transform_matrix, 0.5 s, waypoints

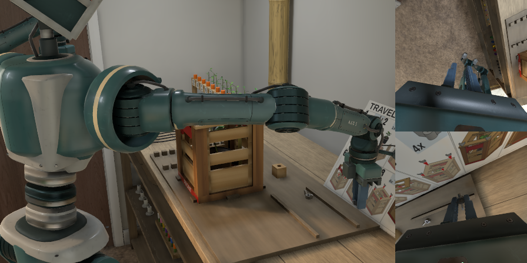R 496 -568 68, 2 0 -100, -72 -70 -2, 16. L 315 380 328, 0 0 -100, 30 -96 0, 22. Base. Camera -556 -861 638, 75 58 -33, 60 -80 -4
right matrix: 0.696 -0.718 0.019 0.496 -0.718 -0.696 0.004 -0.568 0.011 -0.016 -1.000 0.068; gripper: 0.016
left matrix: 0.955 0.297 -0.004 0.315 0.297 -0.955 -0.005 0.380 -0.006 0.003 -1.000 0.328; gripper: 0.022
base: 0.000 0.000 0.000

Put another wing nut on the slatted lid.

right matrix: 0.760 -0.649 0.012 0.550 -0.649 -0.760 -0.004 -0.411 0.012 -0.005 -1.000 0.166; gripper: 0.000
left matrix: 0.955 0.296 -0.005 0.316 0.296 -0.955 -0.005 0.380 -0.006 0.004 -1.000 0.328
